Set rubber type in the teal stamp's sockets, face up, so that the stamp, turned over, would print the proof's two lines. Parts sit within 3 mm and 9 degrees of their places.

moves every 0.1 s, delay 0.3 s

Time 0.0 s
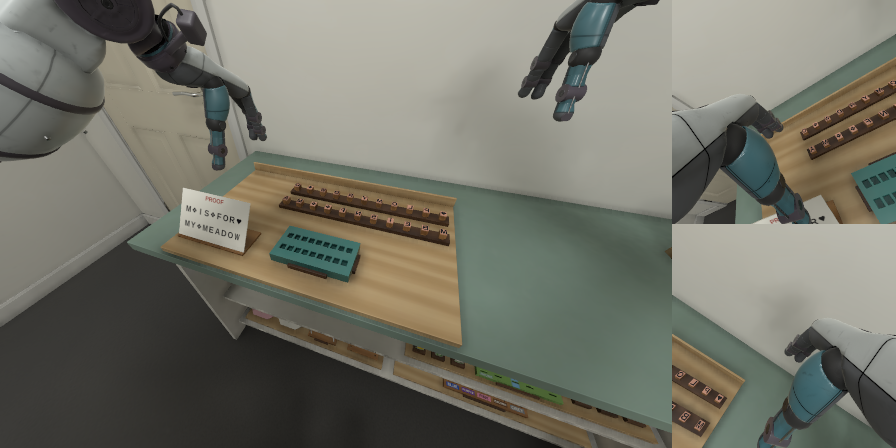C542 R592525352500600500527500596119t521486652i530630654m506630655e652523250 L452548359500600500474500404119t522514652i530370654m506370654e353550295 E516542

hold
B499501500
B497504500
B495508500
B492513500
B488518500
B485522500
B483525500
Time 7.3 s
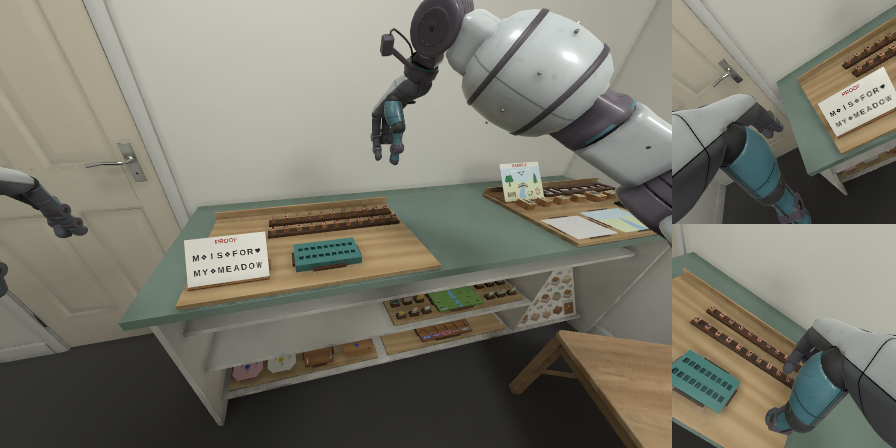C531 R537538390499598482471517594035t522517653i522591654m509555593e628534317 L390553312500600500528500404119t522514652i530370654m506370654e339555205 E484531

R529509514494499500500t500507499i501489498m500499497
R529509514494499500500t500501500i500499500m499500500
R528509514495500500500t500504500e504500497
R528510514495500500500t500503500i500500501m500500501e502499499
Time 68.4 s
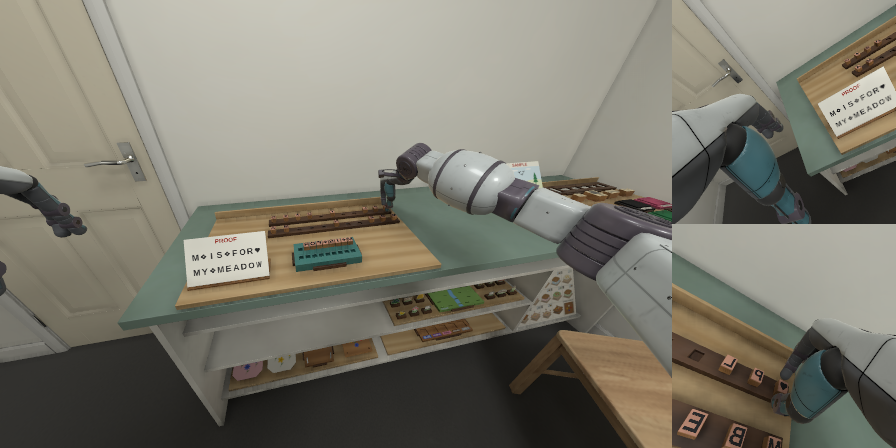C531 R553601448499600509489491599011t521535653i523580655m509554593e619557322 L390553311500600500528500404119t522514652i530370654m506370654e339555205 E484531

Rt500499500i500499500
Rt500503499i500496499m500500499
Rt501508498i501493498m500500496
Rt501511497i502491497
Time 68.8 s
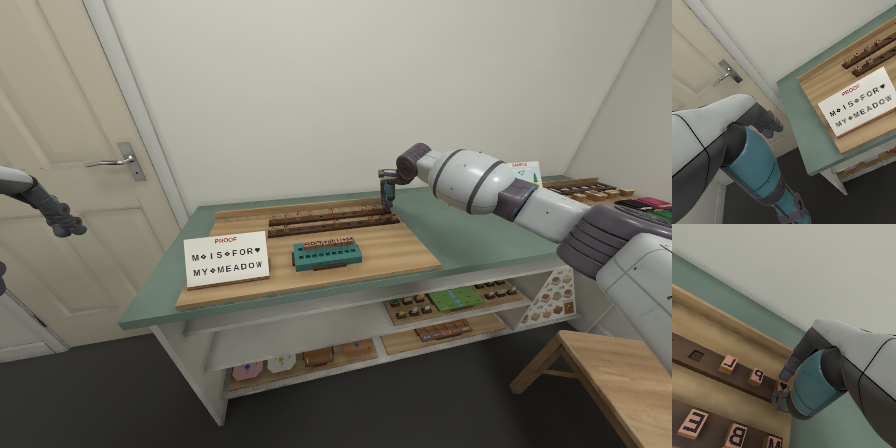C531 R553601448499600509489491599007t521538653i524576655m509554593e619557322 L390553312500600500528500404119t522514652i530370654m506370654e339555205 E484531

Rm500500496
R500498500t501510497i502490497m500500496
R500494500t501510498i501490497m500500496
R496487497m500500496
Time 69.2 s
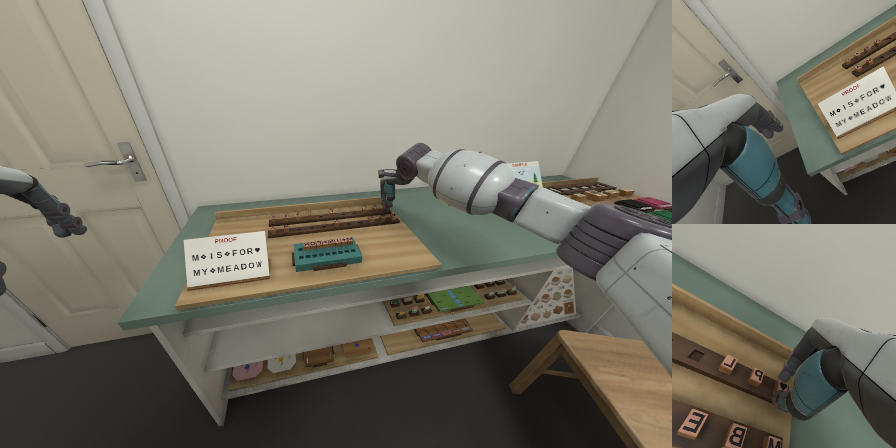C531 R553601448499600509489491599005t522539653i524575655m509554589e619557322 L390553311500600500528500404119t522514652i530370654m506370654e339555205 E484531

R489480490m500500496
R479478481e503488500
R469480472m500500496
R462485465
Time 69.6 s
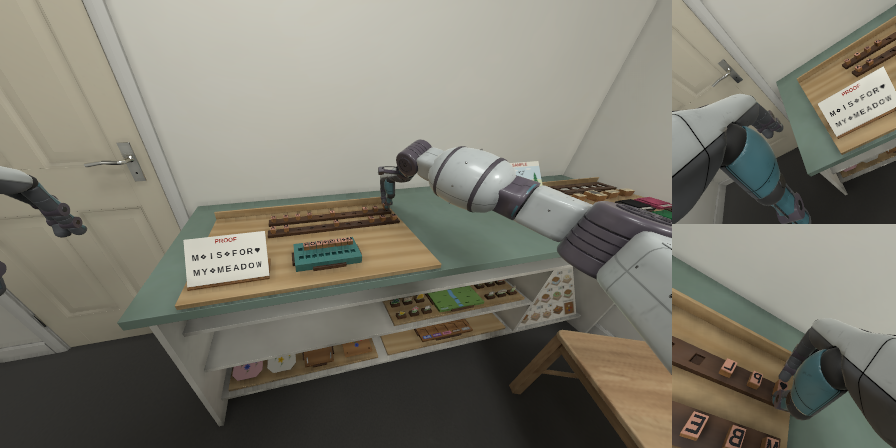C531 R552598447499600509489491599005t522540653i524575655m509554584e619557322 L390553311500600500528500404119t522514652i530370654m506370654e338555205 E484531

R458490463
R458494463m500501498
R457495462e495498503
R457496462e492497505
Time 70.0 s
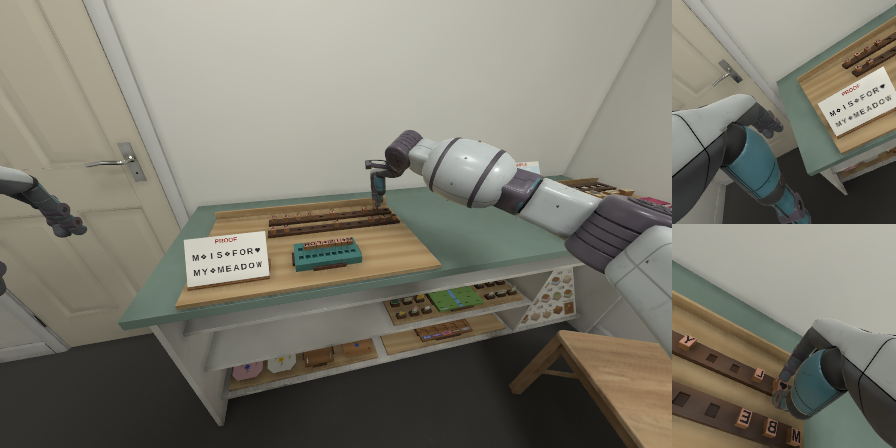C531 R537590434499600509489491599005t522540653i524575655m509554580e620554322 L390553312500600500528500404119t522514652i530370654m506370654e339555205 E484531

R457497462e490497506
R457500462
R458500462
R457501462
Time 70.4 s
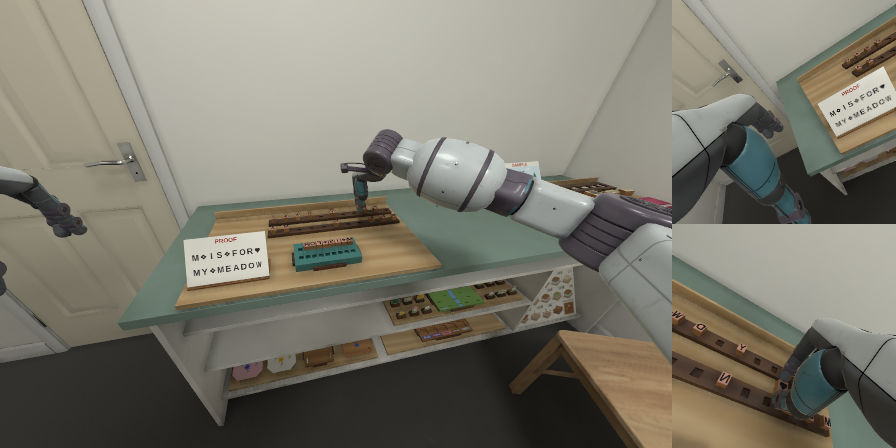C531 R521588420499600509489491599005t522540653i524575655m509555578e619553323 L390553312500600500528500404119t522514652i530370654m506370654e338555205 E484531

R458501463e480501510
R457502462e477500511
R457503463e475501511
R457505463e473504511
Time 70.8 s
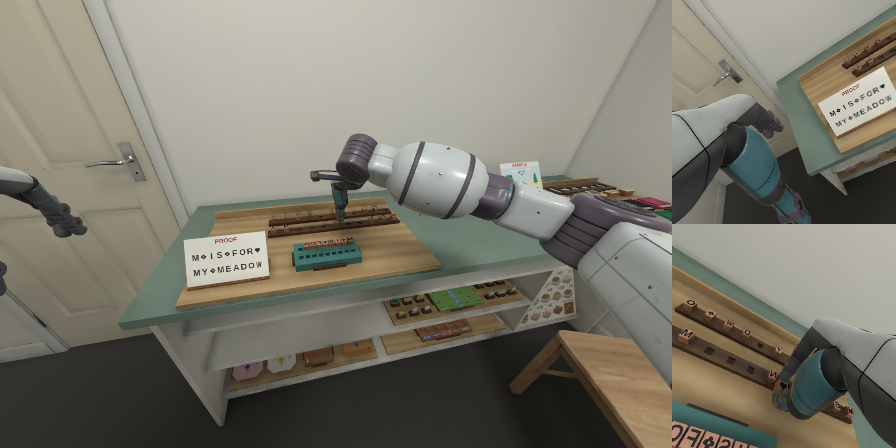C531 R504588404499600509489491599005t522540653i524575655m509555578e613554326 L390553312499600500528500404119t522514652i530370654m506370654e338555205 E484531

R459506464e471504511
R465508468e474506509
R473509475e478505507
R483509484e486504504
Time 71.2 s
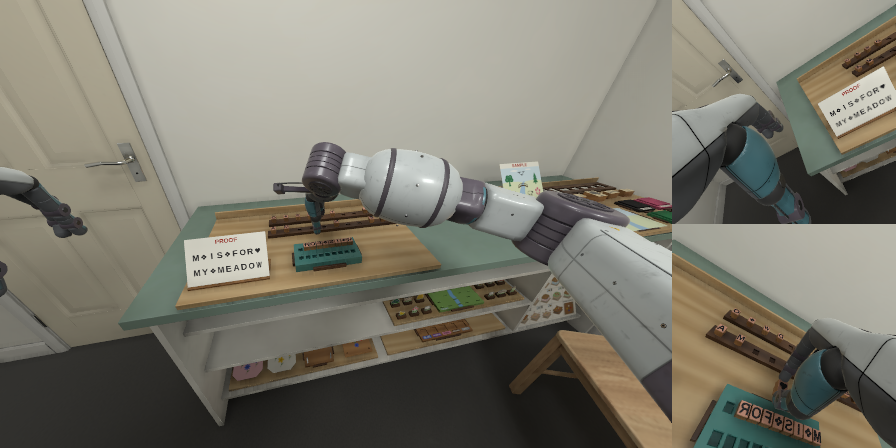C531 R486590389499600509489491599005t522540653i524575655m509555578e602555330 L390553312499600500528500404119t522514652i530370654m506370654e339555205 E484531

R492508493
R499506499
hold
hold
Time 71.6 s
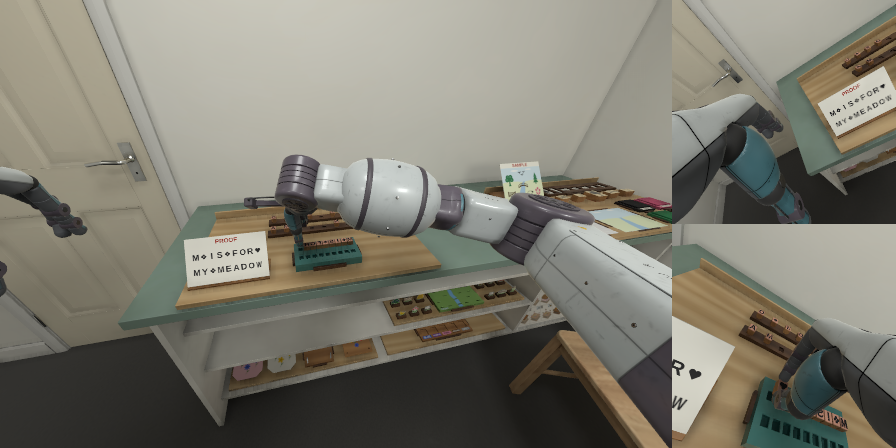C531 R476594379499600509489491599005t522540653i524575655m509555578e593558333 L390553312500600500528500404119t522514652i530370654m506370654e339555205 E484531

hold
R500503500
R500506500
R500507500
R500506500
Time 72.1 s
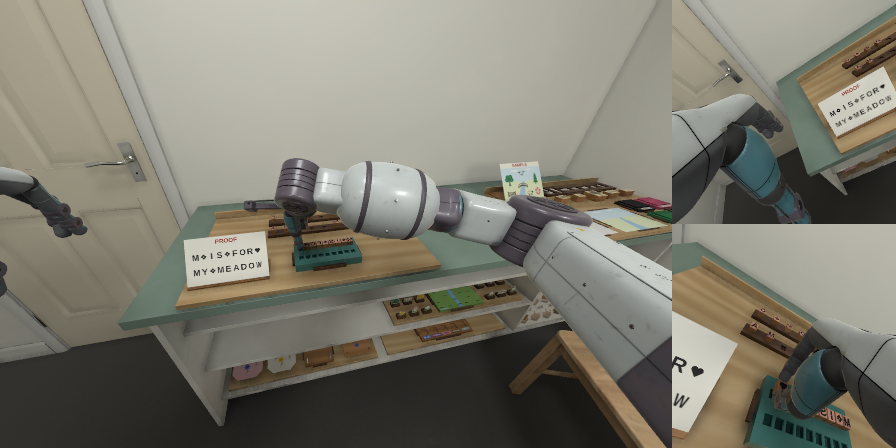C531 R476594380499600508489492599005t522540653i524575655m509555578e593558333 L390553312500600500528500404119t522514652i530370654m506370654e339555205 E484531

R500506500
R500505500
R500504500
hold
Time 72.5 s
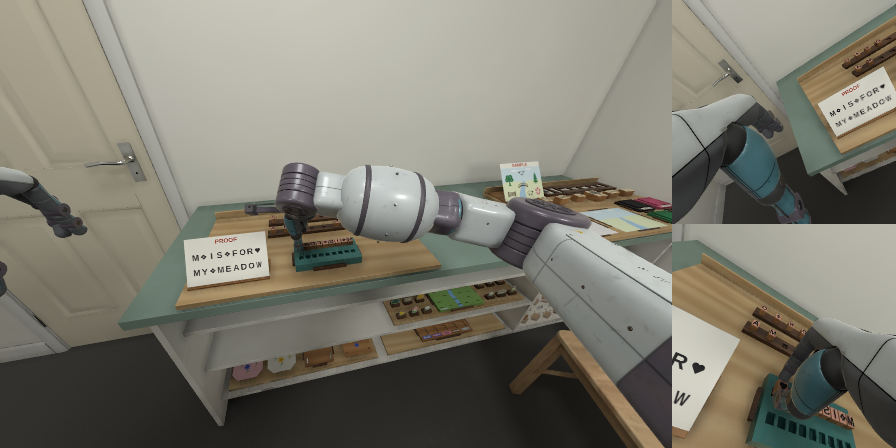C531 R476597380499600508489492599005t522540653i524575655m509555578e593560333 L390553312500600500528500404119t522514652i530370654m506370654e339555205 E484531

hold
hold
R500500500t501508498i501493498
R500501500t500503499i500498499
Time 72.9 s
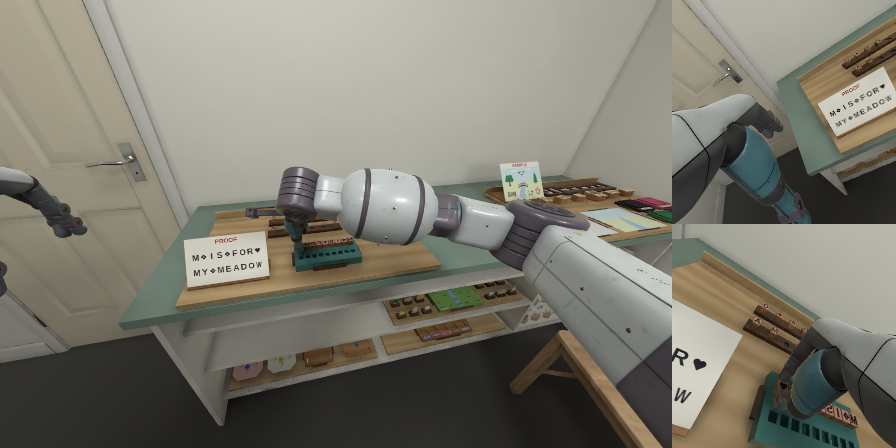C531 R476598379499600508489492599005t522540653i524575655m509555578e593560333 L390553312500600500528500404119t522514652i530370654m506370654e339555205 E484531

Rt500499500i500501500
hold
Rt500499500
R500499500t500499500i500501500
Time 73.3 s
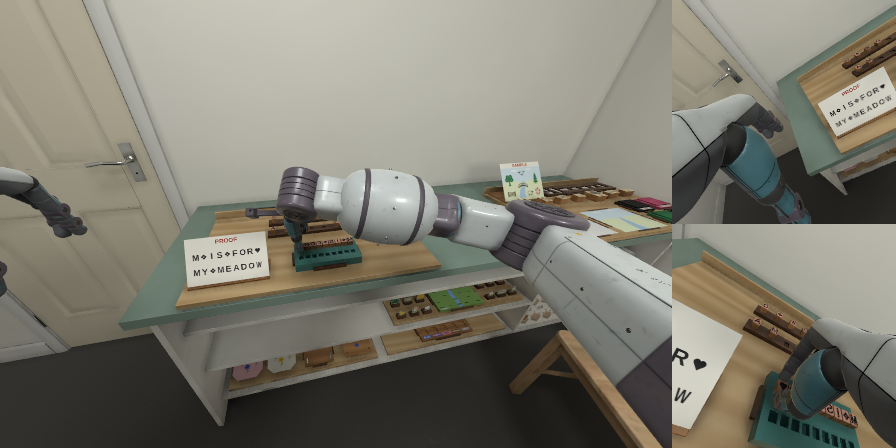C531 R476598379499600508489492599006t521539653i524576655m509555578e593560333 L390553312500600500528500404119t522514652i530370654m506370654e339555205 E484531

R500498500t500497500i499503500
R500496500t500496500i499504500
R500491500m500500502
R502487501i500502500m500499507
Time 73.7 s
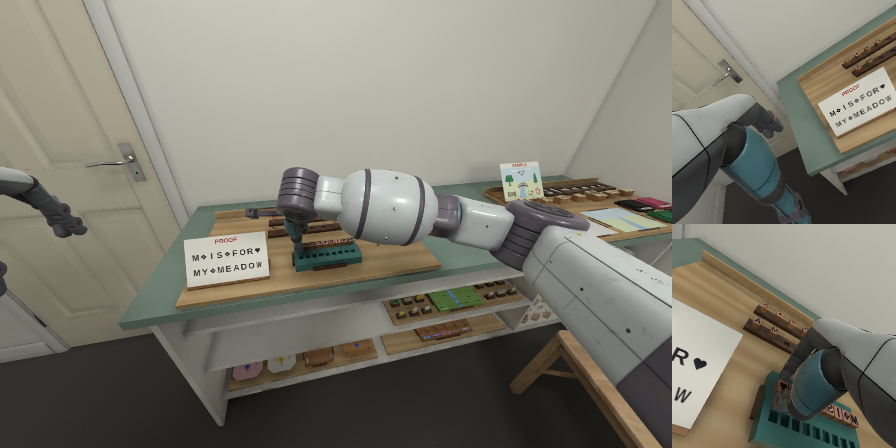C531 R476598379499600508489492599009t521537653i524577655m509555578e593560333 L390553312500600500528500404119t522514652i530370654m506370654e339555205 E484531

R513486508e511490498
R526488516i500501500m500500505e522490494
R539490525m500500503e533494489
R546494529m500500503e536496486
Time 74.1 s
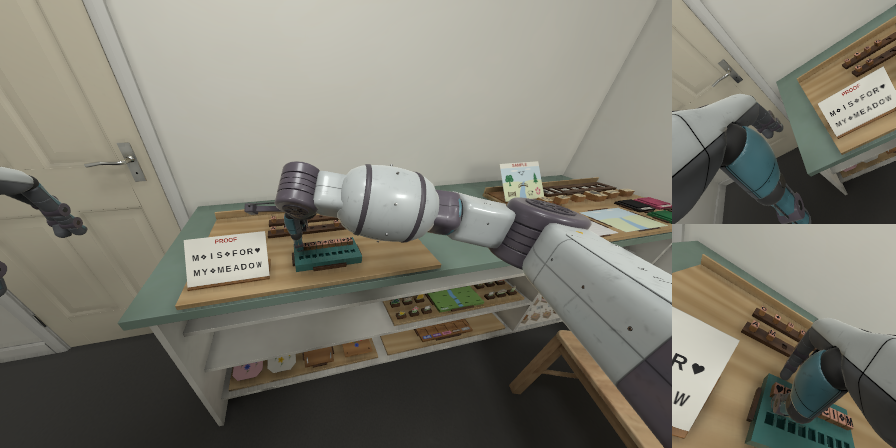C531 R477594380499600508489491599014t521534653i523581655m509554583e595558333 L390553312500600500528500404119t522514652i530370654m506370654e339555205 E484531

R549497530e536495485
R548498530m500500503e535496484
R548499530e532498484
R548499530m499500503e530498484
